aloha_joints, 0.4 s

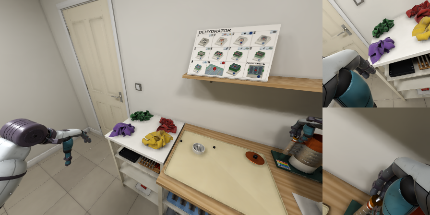R joints 63 57 -34 69 54 -66 14, 810 -655 221, 3 -1 -100, 97 -25 3, 17, tips 14 41 152, 35 78 154, 9 79 154. L joints -9 46 43 131 53 -91 15, 418 551 212, 0 0 -100, -98 -18 0, 119, tips 21 14 152, 30 -130 154, 6 -130 154. Torso joints 555. Base. Camera 135 22 684, 86 22 -47, 25 -97 0
[-0.162, 0.802, 0.749, 2.291, 0.924, -1.591, 0.256, 1.00, 0.021, 0.014, 0.152, 0.030, -0.130, 0.154, 0.006, -0.130, 0.154, 1.102, 0.998, -0.586, 1.202, 0.942, -1.158, 0.241, 0.14, 0.014, 0.041, 0.152, 0.035, 0.078, 0.154, 0.009, 0.079, 0.154, 0.555, 0.000, 0.000, 0.000]

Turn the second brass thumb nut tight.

[-0.163, 0.801, 0.749, 2.293, 0.923, -1.592, 0.257, 1.00, 0.021, 0.014, 0.152, 0.030, -0.130, 0.154, 0.006, -0.130, 0.154, 1.119, 0.959, -0.619, 1.259, 0.643, -1.327, 0.740, 0.02, 0.026, 0.064, 0.145, 0.032, 0.069, 0.151, 0.009, 0.068, 0.150, 0.555, 0.000, 0.000, 0.000]
